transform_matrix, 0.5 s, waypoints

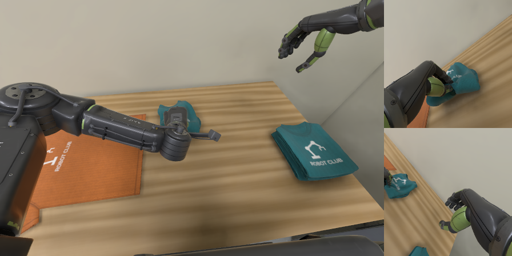R 470 -309 312, 19 7 -98, 89 41 21, 44, tips 15 17 125, 21 76 125, 4 77 126, -13 77 122, -27 79 109. L 481 -3 72, 43 -1 -90, -90 0 -43, 0, tips 12 -39 125, 21 -53 126, 4 -53 127, -13 -47 122, -28 -49 109. Base. Head -5 50. Camera 99 -9 504, 64 -5 -77, -9 -100 0
right matrix: -0.415 0.889 0.194 0.470 0.910 0.408 0.075 -0.309 -0.013 0.207 -0.978 0.312; gripper: 0.044; thumb: 0.015 0.017 0.125; index: 0.021 0.076 0.125; middle: 0.004 0.077 0.126; ring: -0.013 0.077 0.122; little: -0.027 0.079 0.109
left matrix: -0.003 -0.904 0.427 0.481 -1.000 0.000 -0.008 -0.003 0.007 -0.427 -0.904 0.072; gripper: 0.000; thumb: 0.012 -0.039 0.125; index: 0.021 -0.053 0.126; middle: 0.004 -0.053 0.127; ring: -0.013 -0.047 0.122; little: -0.028 -0.049 0.109
base: 0.000 0.000 0.000
head: -0.088 0.872

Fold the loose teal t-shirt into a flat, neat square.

right matrix: -0.426 0.885 0.187 0.469 0.905 0.418 0.080 -0.309 -0.007 0.203 -0.979 0.312; middle: 0.004 0.075 0.125; little: -0.027 0.080 0.109
left matrix: 0.004 -0.887 0.462 0.451 -1.000 -0.008 -0.007 -0.004 0.010 -0.462 -0.887 0.055; thumb: 0.018 -0.070 0.112; index: 0.019 -0.035 0.119; middle: 0.005 -0.042 0.122; little: -0.028 -0.050 0.109
head: -0.090 0.872
